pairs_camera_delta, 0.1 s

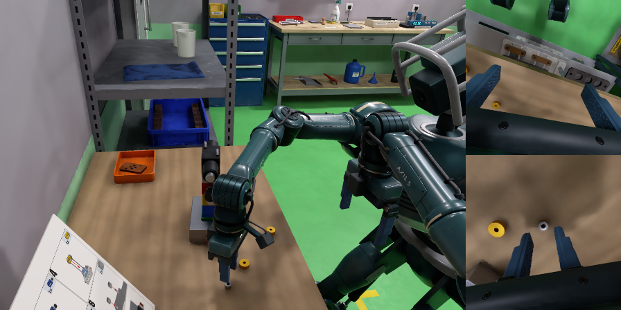R -10 255 769, -3 88 47, -38 43 -82, 30. L 270 137 728, -3 88 48, 30 46 -83, 110. Base. Camera 646, 3 -88 -48

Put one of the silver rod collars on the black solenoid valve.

R: position x=+0 y=+20 z=+11 | L: position x=+0 y=+0 z=+0 | base forward=+0 left=+0 turn_left=+0.0
